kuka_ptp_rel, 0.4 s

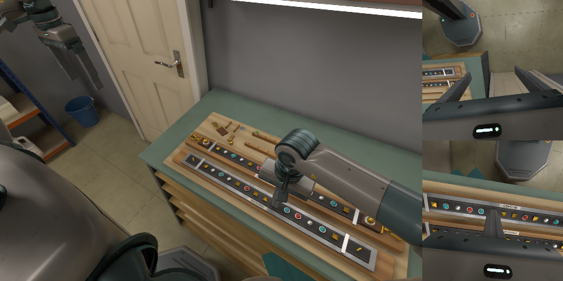R joints 76 60 -84 134 -99 90 -102, 433 -275 59, 0 1 -100, 7 100 1, 0. L joints 119 73 -84 124 -63 112 -123, 400 397 335, 0 0 -100, 0 100 0, 128. Torso joints 711. Base. Camera 118 -285 666, 54 39 -74, 51 -86 -8

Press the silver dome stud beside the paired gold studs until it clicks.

R: PTP_REL {A1 -2.05, A2 -0.15, A3 -0.88, A4 -1.02, A5 -2.42, A6 -1.38, A7 -0.70}
L: PTP_REL {A1 -0.16, A2 -0.42, A3 -0.13, A4 -0.40, A5 -0.16, A6 -0.05, A7 -0.03}
SET_base({forward -0.3, left -0.1, turn_left 0.01})
